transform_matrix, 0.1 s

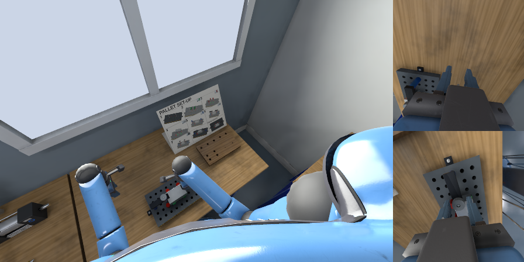R 344 -30 109, 0 0 -100, -98 -19 0, 39. L 397 303 121, -1 0 -100, 95 30 -1, 34. Base. Camera 100 -19 901, 55 -16 -82, -27 -96 0
right matrix: 0.192 -0.981 0.000 0.344 -0.981 -0.192 -0.001 -0.030 0.001 0.000 -1.000 0.109; gripper: 0.039
left matrix: -0.300 0.954 -0.008 0.397 0.954 0.300 0.000 0.303 0.002 -0.008 -1.000 0.121; gripper: 0.034
base: 0.000 0.000 0.000

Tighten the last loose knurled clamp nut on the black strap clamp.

right matrix: 0.192 -0.981 0.001 0.346 -0.981 -0.192 0.000 -0.043 0.000 -0.001 -1.000 0.127; gripper: 0.060
left matrix: -0.300 0.954 -0.008 0.397 0.954 0.300 0.000 0.302 0.002 -0.008 -1.000 0.120
